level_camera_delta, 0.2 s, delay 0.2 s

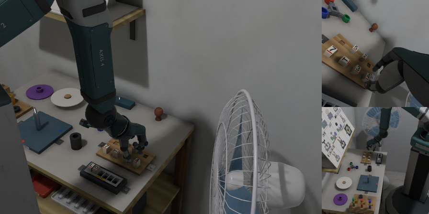R -44 726 754, 10 99 -10, 61 2 79, 19, tips 15 23 124, 16 71 126, 6 44 74. Camera 785, 3 59 81, 100 -4 0

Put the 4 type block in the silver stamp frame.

R504506502497485487501t500500500i500500500m500500500
